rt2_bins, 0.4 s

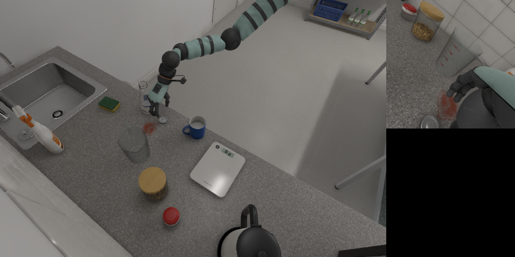R 622 -284 1006, 0 0 -100, 100 -2 0, 60, tips 15 9 124, 24 84 125, 5 84 125, -11 40 66, -27 38 60. Base. Camera 1064 196 1758, -48 -32 -82, -57 82 1

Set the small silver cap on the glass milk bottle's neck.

0 128 127 108 128 128 128 96 128 128 128 128 128 128 128 128 128 128 128 128 128 128 128 128 128 128
